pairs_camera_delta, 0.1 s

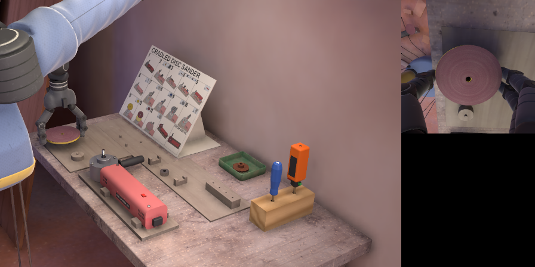R -486 3 2149, -4 89 45, 82 -23 53, 116, tips 0 -71 177, 15 67 178, -15 67 178. Base. Camera 1026, 5 -89 -45

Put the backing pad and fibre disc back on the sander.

position x=+1 y=-9 z=-4 grip=-15 thumb thumb_x=+0 thumb_y=+6 thumb_z=+1 index index_x=+0 index_y=-4 index_z=+1 middle middle_x=+0 middle_y=-4 middle_z=+1 | base forward=+0 left=+0 turn_left=+0.0
